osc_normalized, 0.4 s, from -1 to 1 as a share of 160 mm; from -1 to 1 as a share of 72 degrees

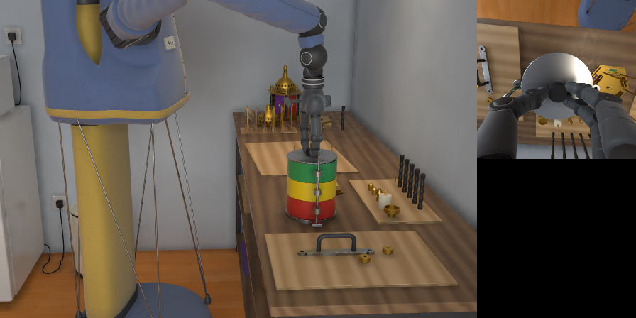R 665 -350 209, 3 2 -100, -25 97 1, 26, tips 0 -25 176, 15 24 178, -15 23 177. Base. Camera 753 -2024 677, -17 94 -29, 98 18 0

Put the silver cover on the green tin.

[0.009, 0.005, -0.016, -0.001, 0.013, 0.001, 0.85, 0.000, 0.000, 0.000, 0.000, 0.000, 0.000, 0.000, 0.000, 0.000, 0.000, 0.000, 0.000]
